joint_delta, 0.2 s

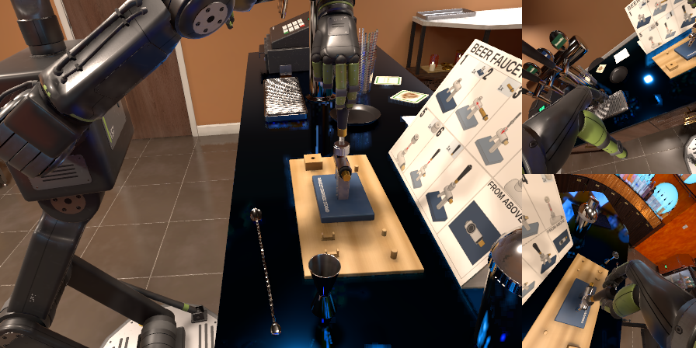R joints 124 2 -130 52 115 -115 136, 546 -158 1170, 0 0 -100, -26 -96 0, 18, tips 15 30 124, 23 62 125, 6 63 125, -10 42 56, -22 41 51. L joints 118 67 -58 127 101 -110 61, 322 262 1250, 0 0 -100, -100 0 0, 96, tips 15 12 123, 21 -106 124, 4 -106 125, -13 -107 122, -28 -104 102. Torso joints 439. Base. Camera 329 -750 1406, 8 85 -53, 99 -14 -8

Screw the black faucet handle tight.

R524527517577463546445486t500502500i500499500m500499500r500500500l500500500 L501499500501501499501500m500500500 B500500500
